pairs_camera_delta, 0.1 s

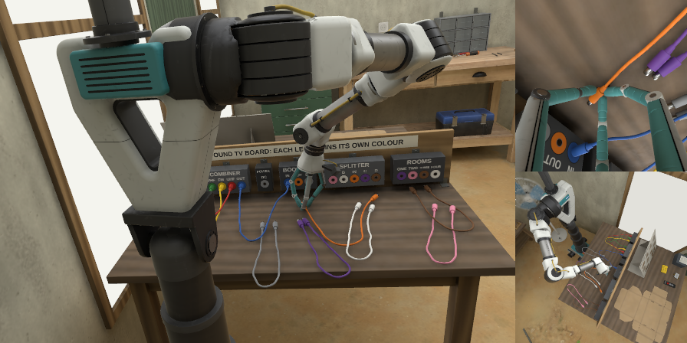R 148 111 1225, -9 84 54, -92 14 -37, 10, tips 0 -15 198, 8 6 198, -6 6 197. Base. Camera 616, -11 -91 -40

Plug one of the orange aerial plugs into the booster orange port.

position x=-1 y=+3 z=+0 rotation rx=-0.2 ry=+0.0 rz=+0.1 grip=-4 thumb thumb_x=+0 thumb_y=+19 thumb_z=-7 index index_x=-19 index_y=-13 index_z=-9 middle middle_x=+13 middle_y=-13 middle_z=-7
